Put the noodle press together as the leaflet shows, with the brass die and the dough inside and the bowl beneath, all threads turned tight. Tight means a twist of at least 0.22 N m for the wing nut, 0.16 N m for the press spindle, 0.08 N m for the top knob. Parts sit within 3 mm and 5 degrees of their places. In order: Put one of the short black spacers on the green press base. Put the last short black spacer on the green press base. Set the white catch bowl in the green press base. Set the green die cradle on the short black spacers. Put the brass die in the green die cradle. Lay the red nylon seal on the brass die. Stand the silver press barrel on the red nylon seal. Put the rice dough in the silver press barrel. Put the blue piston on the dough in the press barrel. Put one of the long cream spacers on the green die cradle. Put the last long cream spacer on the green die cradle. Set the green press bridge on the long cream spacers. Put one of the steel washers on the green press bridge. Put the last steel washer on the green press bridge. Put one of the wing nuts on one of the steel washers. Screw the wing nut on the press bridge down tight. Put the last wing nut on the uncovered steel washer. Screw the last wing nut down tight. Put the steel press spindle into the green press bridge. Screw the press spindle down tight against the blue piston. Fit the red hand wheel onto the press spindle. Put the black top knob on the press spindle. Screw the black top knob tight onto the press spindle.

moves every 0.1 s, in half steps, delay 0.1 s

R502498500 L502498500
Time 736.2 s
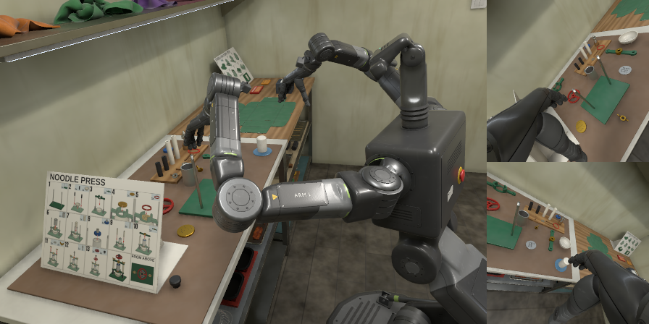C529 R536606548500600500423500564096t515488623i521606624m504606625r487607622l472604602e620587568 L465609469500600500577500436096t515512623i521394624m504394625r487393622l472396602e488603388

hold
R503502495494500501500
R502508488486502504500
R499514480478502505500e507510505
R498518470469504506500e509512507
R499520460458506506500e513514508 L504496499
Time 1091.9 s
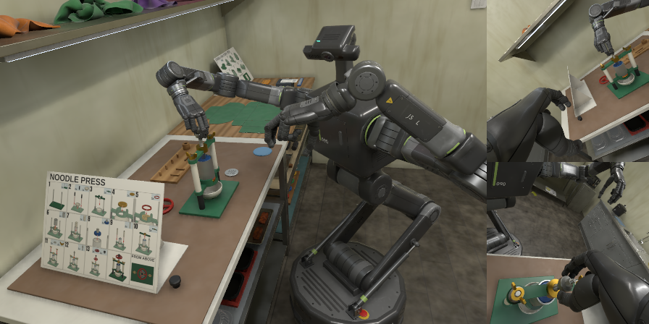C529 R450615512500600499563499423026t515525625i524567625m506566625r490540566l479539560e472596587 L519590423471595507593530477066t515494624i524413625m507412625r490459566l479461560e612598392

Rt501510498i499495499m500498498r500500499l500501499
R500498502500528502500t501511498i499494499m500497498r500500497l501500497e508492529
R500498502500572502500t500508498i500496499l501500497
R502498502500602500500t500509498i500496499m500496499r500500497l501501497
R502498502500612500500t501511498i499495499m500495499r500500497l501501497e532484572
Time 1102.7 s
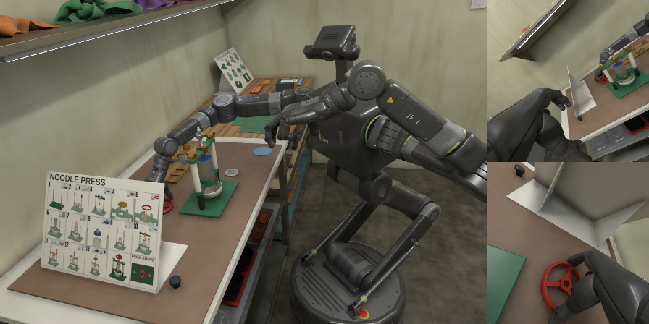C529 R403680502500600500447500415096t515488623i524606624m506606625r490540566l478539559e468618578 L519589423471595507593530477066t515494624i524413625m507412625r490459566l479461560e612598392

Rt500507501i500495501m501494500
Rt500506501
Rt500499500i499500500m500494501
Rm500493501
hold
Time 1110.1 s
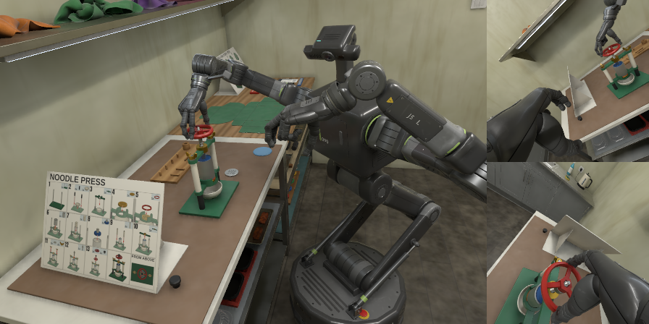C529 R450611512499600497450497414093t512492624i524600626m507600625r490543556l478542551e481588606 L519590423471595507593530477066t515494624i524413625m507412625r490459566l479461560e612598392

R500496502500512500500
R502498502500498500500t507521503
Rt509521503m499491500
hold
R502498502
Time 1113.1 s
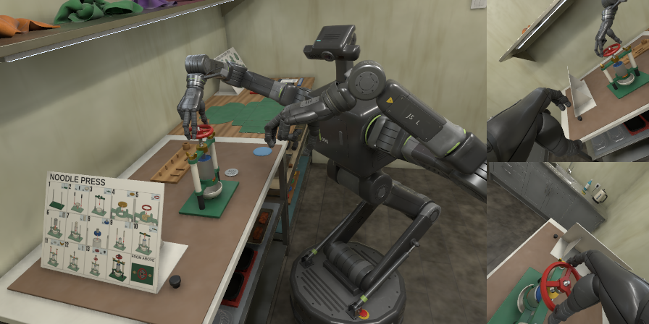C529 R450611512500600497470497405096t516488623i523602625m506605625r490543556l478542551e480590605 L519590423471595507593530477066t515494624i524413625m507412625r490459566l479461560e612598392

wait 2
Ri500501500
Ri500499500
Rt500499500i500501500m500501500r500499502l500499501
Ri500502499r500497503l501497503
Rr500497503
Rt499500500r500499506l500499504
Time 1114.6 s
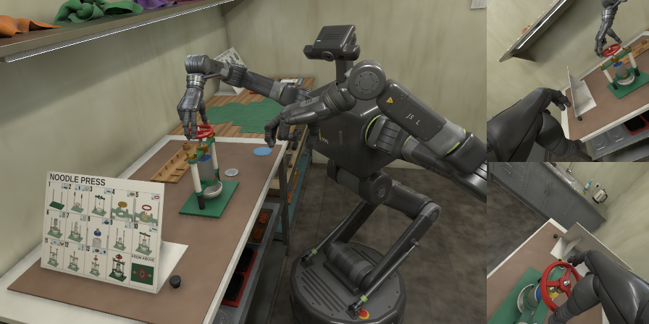C529 R450611512500600497470497405096t515487623i523605624m507607625r490540566l479539558e480590605 L519590423471596507593530477066t515494624i524413625m507412625r490459566l479461560e612598392

hold
R504484499500506500500
R507464495500514500500
R518458485500524500500
R529468474500530500500t500501501i500499501m500499500
R536480467500534500500t500507502i500493501m500493500
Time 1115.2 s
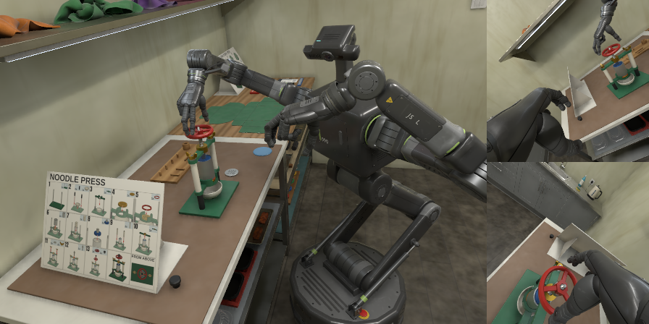C529 R451605511500600497461497408096t515487623i523605624m507607625r490540566l479539559e481587604 L519590423471596507593530477066t515494624i524413625m507412625r490459566l479461560e612598392

R538486465500534500500t500512502i500488501m500488500
R540490464500534502500t500511501i500487500m500488500
R540494464500536502500t500511500i500489500m500488500
R540494464500536500500t499509499i500489500m500488500e511454462
R540492466500534500500t499510500i500488500m500488500
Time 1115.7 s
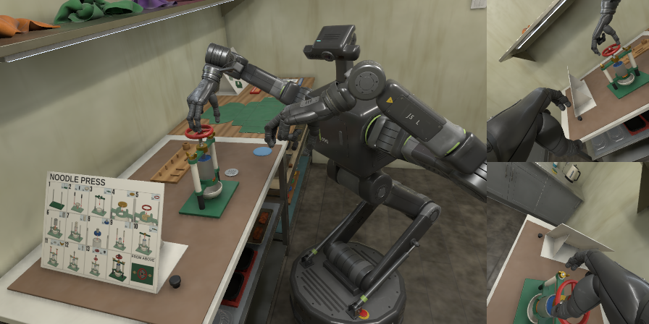C529 R461602501499600498435497424075t516501625i523590625m507592625r490540566l479539559e482578597 L519590423471596507593530477066t515494624i524413625m507412625r490459566l479461560e612598392

R540490466500534500500t500511500i500490500m500488500
R538490469500532500500t500510500i500495500m500495500
R527492478498524500500t500499500i500499500m500499500
R513494492t500503499i500496499m500496499r500500499
Rt500502500i500499500m500498500r500501500
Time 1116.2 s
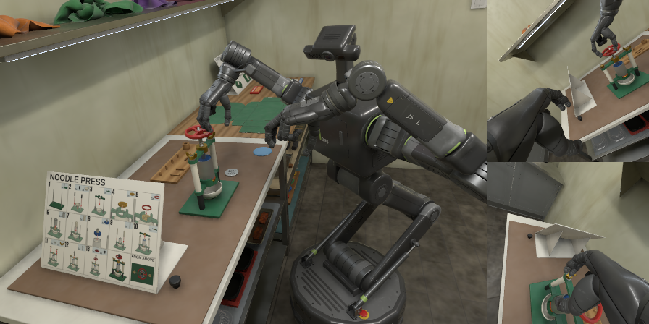C529 R470601493498600498416497445049t515515625i523577626m507579625r490540566l479539559e485568586 L519590422471595507593530477066t515494624i524413625m507412625r490459566l479461560e612598392

Rt500505500i500498500m500498500
Rt500501500i500501500r500500501
Rt500501500
hold
R503498504
hold
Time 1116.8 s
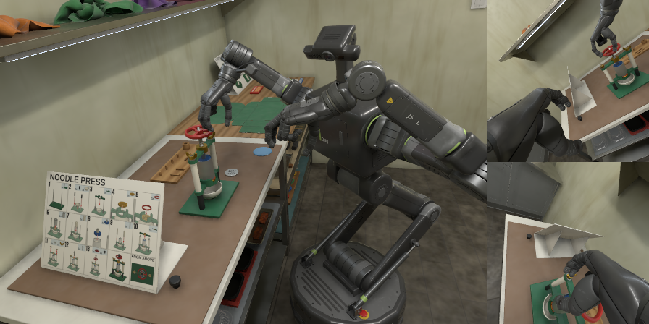C529 R470601492498600497416497446044t515517624i523576625m507576625r490540567l479539559e485567586 L519590423471595507593530477066t515494624i524413625m507412625r490459566l479461560e612598392

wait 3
B501503497
B501509493
B502515488
R504498497502500500500 B503520484
B505525480
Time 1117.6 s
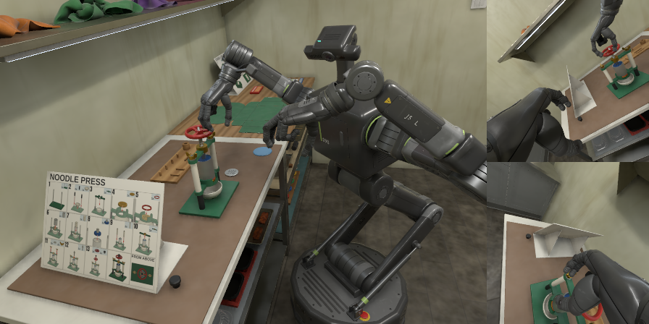C529 R470601492498600497415497447044t515517624i523576625m507576625r490540567l479539559e487567585 L517589422472596508592530476066t515494624i524413625m507412625r490459566l479461560e611598388

B506530476
B507535472
B508539468
B509544464
B509548461
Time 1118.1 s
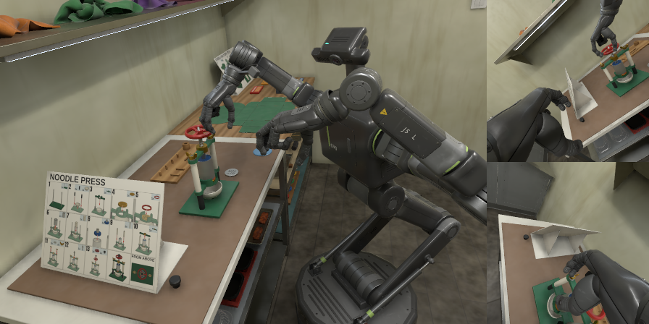C529 R472601487498600498410498456044t515517624i523576625m507576625r490540567l479539559e498567577 L513589412472596510590530467066t515494624i524413625m507412625r490459566l479461560e602598370

B510552458
B511555455
B512558452
B513560451
B514564449
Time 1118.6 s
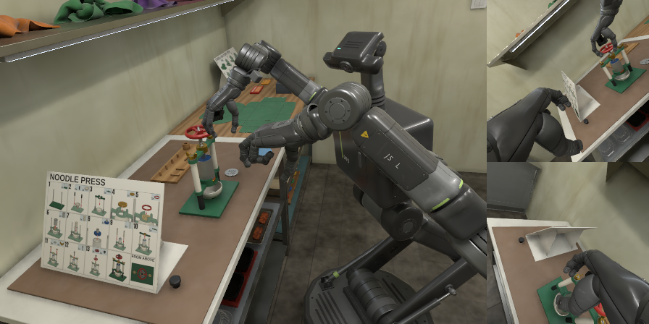C529 R475600478498600498405498470044t515517624i523576625m507576625r490540567l479539559e514567563 L503589397474595515583530453066t515494624i524413625m507412625r490459566l479461560e584598342

B514565447
B514567445
B514567445
B515569444
B515568444
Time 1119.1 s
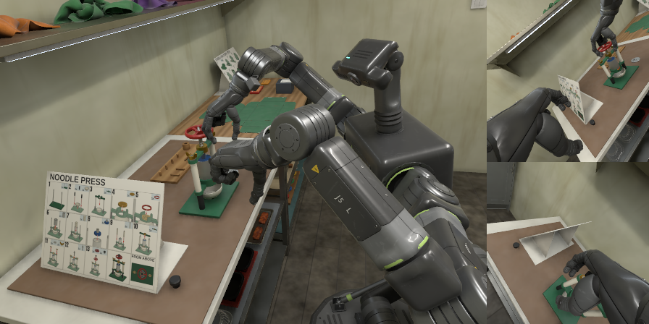C529 R476600466498600499401498490044t515517624i523576625m507576625r490540567l479539559e531567542 L487589382478595520572530438066t515494624i524413625m507412625r490459566l479461560e556598312

R500500502 B515569444
B514567445
B515567445
B514565447
B513563449
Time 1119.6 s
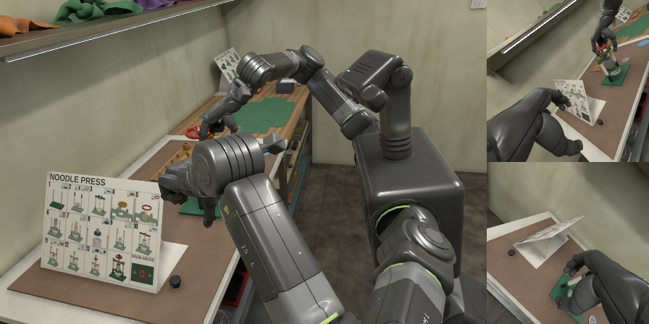C529 R474600454497600499401498511044t515517624i523576625m507576625r490540567l479539559e544567518 L468590369482595524558530424066t515494624i524413625m507412625r490459566l479461560e521598287

B512560451
B512558452
B511555455
B511552459
B510547462
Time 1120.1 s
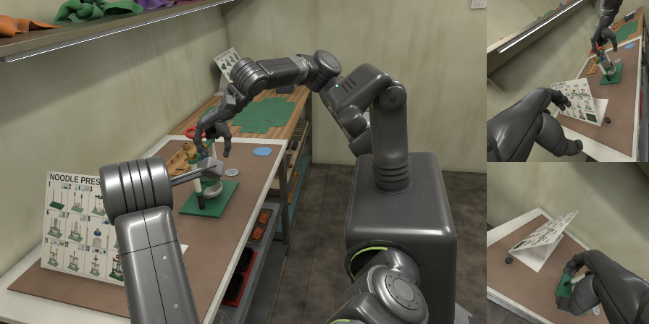C529 R471601444497600500404498528044t515517624i523576625m507576625r490540567l479539559e551567494 L449590362487595527543530415066t515494624i524413625m507412625r490459566l479461560e487598271

B509542465
B507539468
B506535472
B505529476
B505524481
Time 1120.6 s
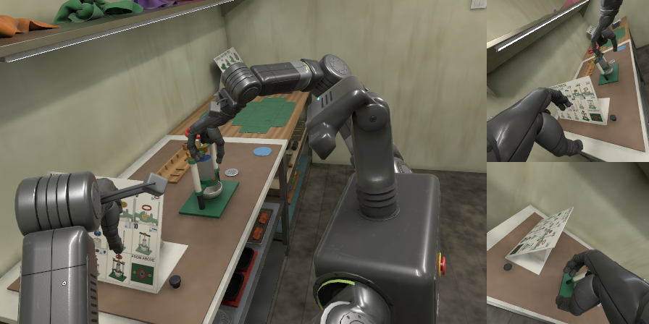C529 R467601438498600500408498540044t515517624i523576625m507576625r490540567l479539559e553567477 L436590359490596528532530410066t515494624i524413625m507412625r490459566l479461560e461598264

B504519485
R503498504 B502513489
B501508493
hold
hold
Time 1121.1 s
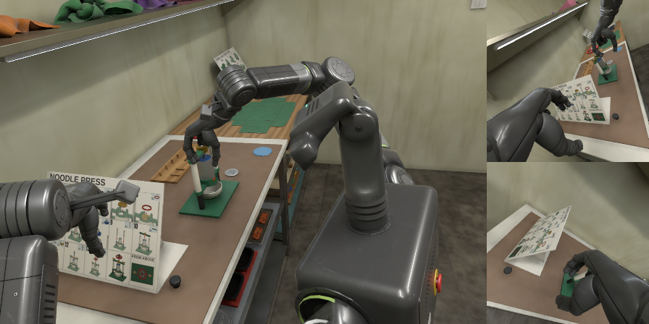C529 R465601436498600500411498545044t515517624i523576625m507576625r490540567l479539559e553567470 L430590358492596529528530409066t515494624i524413625m507412625r490459566l479461560e450598262

hold
hold
hold
hold
hold
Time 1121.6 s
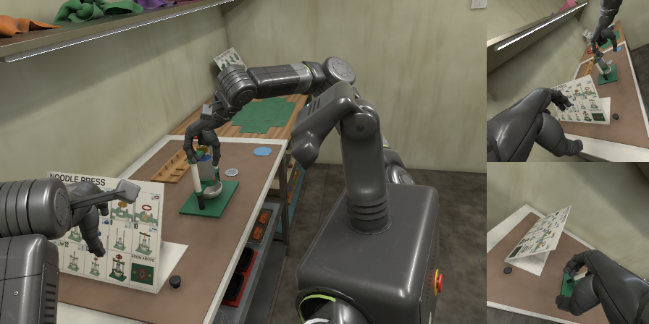C529 R465601436498600500411498545044t515517624i523576625m507576625r490540567l479539559e553567470 L430590358492595529528530409066t515494624i524413625m507412625r490459566l479461560e450598262

hold
R497526492500514500500
R490556483500530500500
R485572478500538500500
R483574478500540500500
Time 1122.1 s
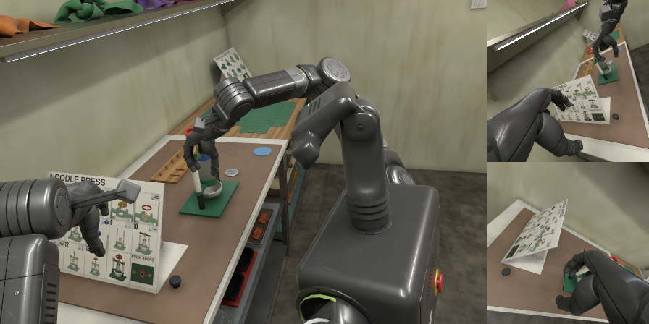C529 R464608433498600500417498556044t515517624i523576625m507576625r490540567l479539559e550567469 L430590358492595529528530409066t515494624i524413625m507412625r490459566l479461560e450598262

R483576478500540500500e441492466
R483574480500540500500e438494462
R483572480500540500500
R481574480500540500500
R479572479500540500500
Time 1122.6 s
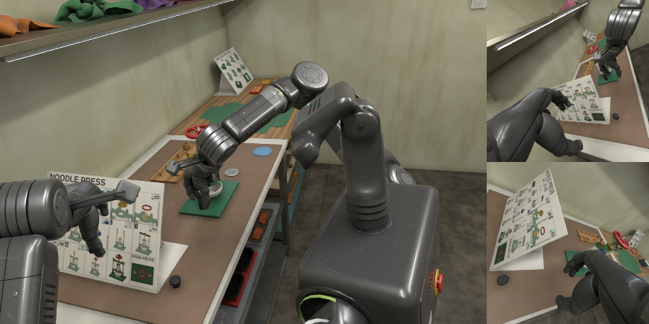C529 R459628428498600501443498582044t515517624i523576625m507576625r490540567l479539559e534566460 L430590358492595529528530409066t515494624i524413625m507412625r490459566l479461560e451598262

R479574479500540500500
R477572477500540500500e429528451
R477570477500540500500e432532449
R474568475500540500500e432540447
R472568474498540500500e432552449
